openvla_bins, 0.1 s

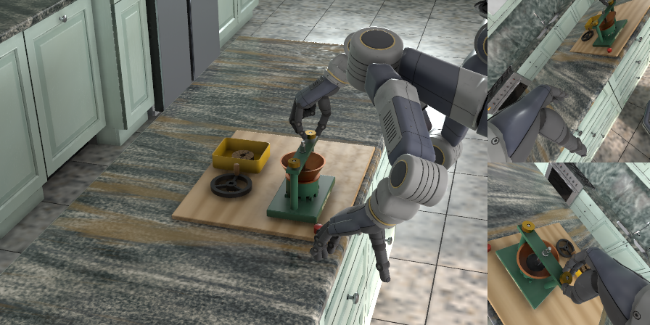R 163 -73 1873, 3 88 47, -100 6 -4, 18, tips 12 32 123, 24 65 125, 6 65 124, -10 40 61, -21 39 55. L 191 169 1326, 3 88 47, 73 30 -61, 96, tips 15 12 123, 21 -105 124, 4 -106 125, -13 -107 122, -28 -104 102. Base. Camera 1865, -3 -88 -47

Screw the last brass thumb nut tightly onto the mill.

128 128 128 129 155 142 6 129 130 127 128 127 128 128 127 128 128 128 127 128 128 128 128 128 128 128 128 128 255 128 128 128 128 128 128 128 128 128 128 128 128 128 128 128 128 128 128
